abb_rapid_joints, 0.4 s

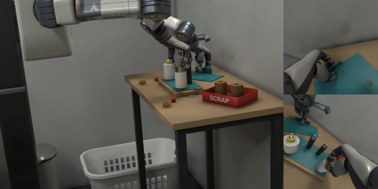R joints 93 28 -110 110 -135 69 -84, 546 -50 110, 2 2 -100, 100 2 2, 15, tips 14 31 124, 23 60 126, 5 61 125, -10 43 56, -22 42 51. L joints 83 18 -115 53 59 -57 89, 742 207 21, 0 0 -100, -84 -55 0, 21, tips 15 -29 125, 23 -65 126, 6 -65 126, -10 -40 66, -21 -39 60. Torso joints 697. Base. Camera -4 -1795 540, 21 94 -28, 97 -24 -8
T_ROB_R: MoveAbsJ [92.6,28.2,-110.0,110.2,-134.8,69.4,-84.3], vmax, fine, tool0;
T_ROB_R: g_MoveTo 14.5;
T_ROB_R: Set_thumb [14.3,31.0,124.1];
T_ROB_R: Set_index [23.4,59.6,125.8];
T_ROB_R: Set_middle [5.4,61.4,125.0];
T_ROB_R: Set_ring [-10.1,43.2,55.8];
T_ROB_R: Set_little [-21.8,41.5,51.2];
T_ROB_L: MoveAbsJ [83.1,17.6,-114.9,53.4,59.3,-57.0,89.3], vmax, fine, tool0;
T_ROB_L: g_MoveTo 21.5;
T_ROB_L: Set_thumb [15.0,-28.8,124.5];
T_ROB_L: Set_index [23.4,-65.1,125.6];
T_ROB_L: Set_middle [6.1,-65.4,125.6];
T_ROB_L: Set_ring [-9.8,-40.1,66.4];
T_ROB_L: Set_little [-21.3,-39.3,59.7];
Set_torso [696.9];
Set_base [0.0,0.0,0.0];

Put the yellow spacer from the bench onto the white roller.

T_ROB_R: MoveAbsJ [94.4,28.7,-109.1,111.2,-132.8,70.0,-85.5], vmax, fine, tool0;
T_ROB_R: g_MoveTo 30.2;
T_ROB_R: Set_thumb [14.3,24.4,124.2];
T_ROB_R: Set_index [23.4,70.3,124.7];
T_ROB_R: Set_middle [5.4,69.1,125.1];
T_ROB_R: Set_ring [-10.1,39.2,58.8];
T_ROB_R: Set_little [-21.8,40.5,55.2];
T_ROB_L: MoveAbsJ [83.2,17.6,-114.9,53.5,59.3,-57.0,89.4], vmax, fine, tool0;
T_ROB_L: g_MoveTo 21.8;
T_ROB_L: Set_thumb [15.1,-28.4,124.6];
T_ROB_L: Set_index [24.2,-65.4,125.7];
T_ROB_L: Set_middle [6.1,-65.5,125.6];
T_ROB_L: Set_ring [-9.9,-40.1,66.7];
T_ROB_L: Set_little [-21.1,-39.3,59.8];
Set_base [-0.1,0.0,0.0];
